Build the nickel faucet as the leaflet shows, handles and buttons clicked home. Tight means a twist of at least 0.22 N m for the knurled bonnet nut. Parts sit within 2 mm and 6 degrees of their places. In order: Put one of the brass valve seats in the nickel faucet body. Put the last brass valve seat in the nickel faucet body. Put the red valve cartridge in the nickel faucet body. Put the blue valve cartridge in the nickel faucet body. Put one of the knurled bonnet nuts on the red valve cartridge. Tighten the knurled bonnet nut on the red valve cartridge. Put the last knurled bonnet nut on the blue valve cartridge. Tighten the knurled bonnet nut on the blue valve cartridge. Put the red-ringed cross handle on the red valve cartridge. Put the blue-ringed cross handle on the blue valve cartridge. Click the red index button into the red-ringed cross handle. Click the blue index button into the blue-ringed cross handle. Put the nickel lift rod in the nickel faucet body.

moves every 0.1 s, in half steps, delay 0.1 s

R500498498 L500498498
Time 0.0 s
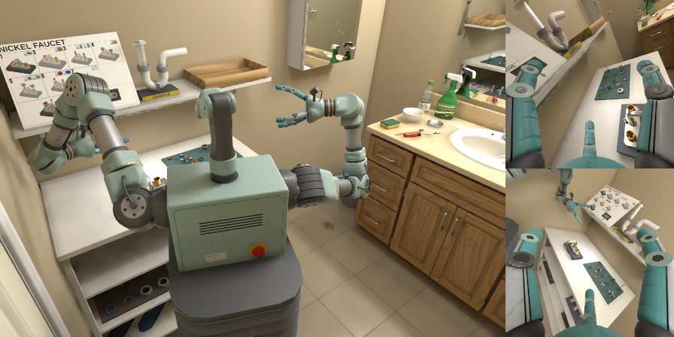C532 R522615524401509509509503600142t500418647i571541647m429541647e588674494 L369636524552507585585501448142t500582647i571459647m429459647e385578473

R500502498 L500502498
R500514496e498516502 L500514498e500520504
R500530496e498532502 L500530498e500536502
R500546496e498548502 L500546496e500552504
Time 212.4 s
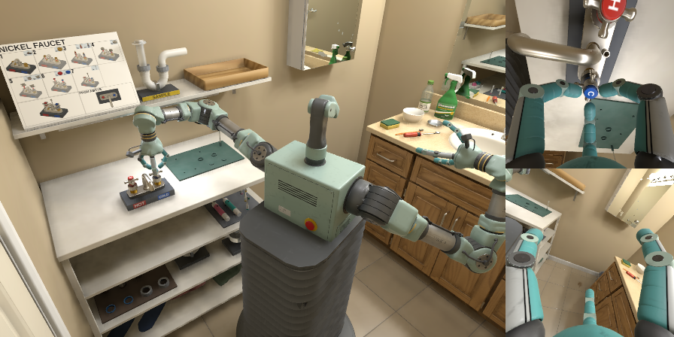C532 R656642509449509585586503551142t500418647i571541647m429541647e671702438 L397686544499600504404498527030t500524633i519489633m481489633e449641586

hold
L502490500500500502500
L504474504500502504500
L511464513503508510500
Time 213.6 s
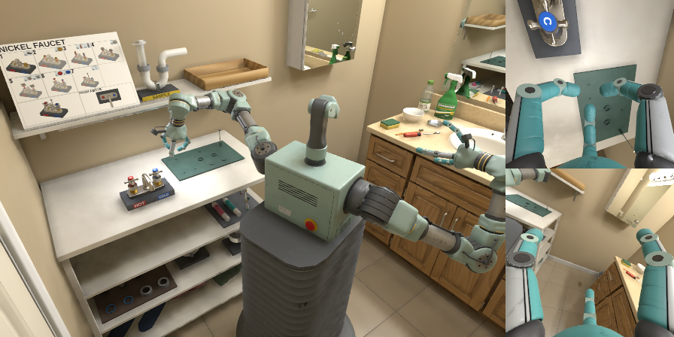C532 R656642509449509585586503551142t500418647i571541647m429541647e671702438 L414677569473595516419469550032t500525633i521488633m479488633e477637603

L573494602510524507500e616498525
L571492602510524505500e613502519
L570494600510524505500e609502511
L571494602510524503500e607502505
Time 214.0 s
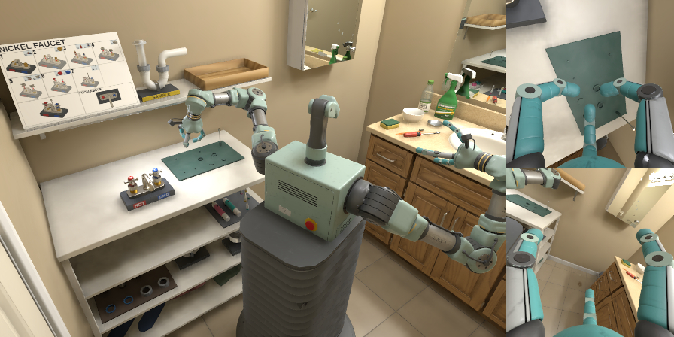C532 R656642509449509585586503551142t500418647i571541647m429541647e671702438 L427676589472592526429462559032t500525633i521488633m479488633e499637608

L571494602512524503500e604500499
L571494602512524501500e594500494
L569492602512524501500e588500490
L568494600510526501500e583504489
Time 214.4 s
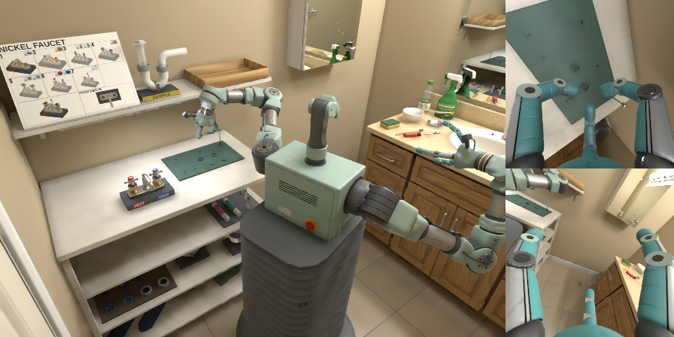C532 R656642509449509585586503551142t500418647i571541647m429541647e671702438 L439676606474590535438456566032t500525633i521488633m479488633e517637609

L568494600510528505500e579510487
L566500600508530507500e571518487
L560510598507532512500e562536492
L543522583505526512500
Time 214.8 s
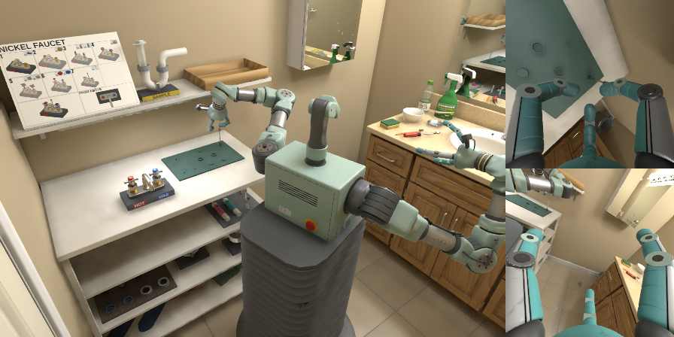C532 R656642509449509585586503551142t500418647i571541647m429541647e671702438 L453675627479587545454450574032t500525633i521488633m479488633e532639606

L520530559502516508500
L502528534502508504500
L495518514
hold
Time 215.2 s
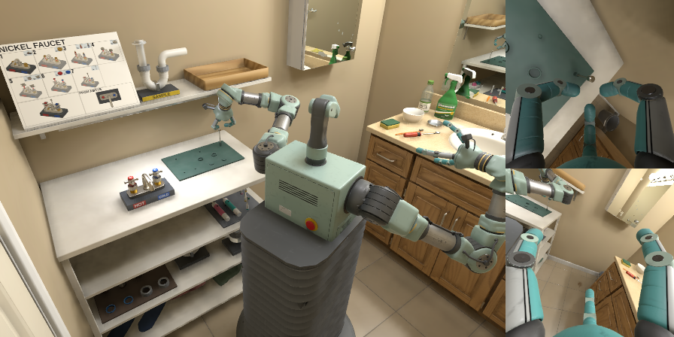C532 R656642509449509585586503551142t500418647i571541647m429541647e671702438 L457681638479585549465447577032t500525633i521488633m479488633e537645606

L498500500500500500500
hold
hold
hold
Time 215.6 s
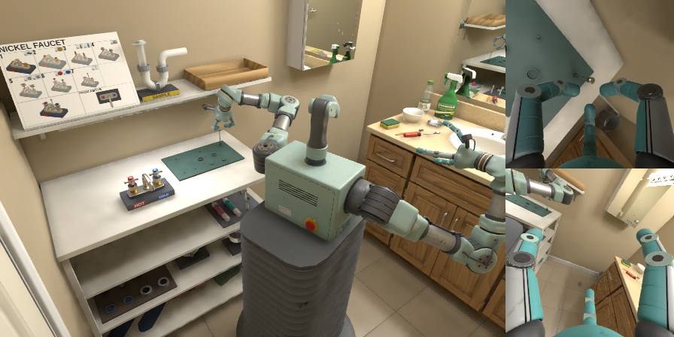C532 R656642509449509585586503551142t500418647i571541647m429541647e671702438 L457681639479585549465447577032t500525633i521488633m479488633e537646607

L498498498
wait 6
L494502504498504504500
L493508510496508506500
L491518519493514512500
L490522525491518517500
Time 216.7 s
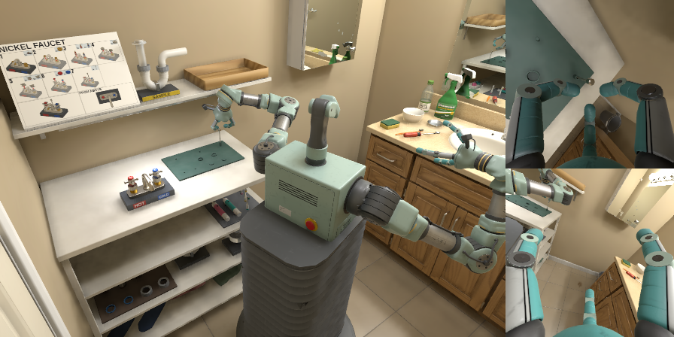C532 R656642509449509585586503551142t500418647i571541647m429541647e671702438 L456682639478585548467447578032t500525633i521488633m479488633e536648607

L490526525489522521500
L489526521489524523500
L493526512489524521500
L494524506489520519500
